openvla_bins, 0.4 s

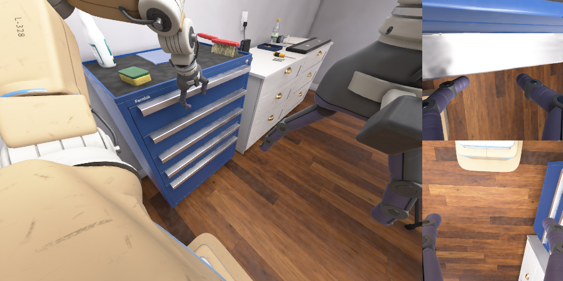R 141 43 193, 0 71 70, -70 -51 51, 126, tips 0 -74 146, 0 74 147. L -57 -159 539, 8 32 95, 69 -70 18, 60, tips 0 39 146, 0 -38 147. Camera 348, 0 -71 -71

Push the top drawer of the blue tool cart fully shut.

129 128 128 128 128 128 255 128 128 128 128 128 128 167 143 86 128 128 128 191 128 139 128 128 117 128
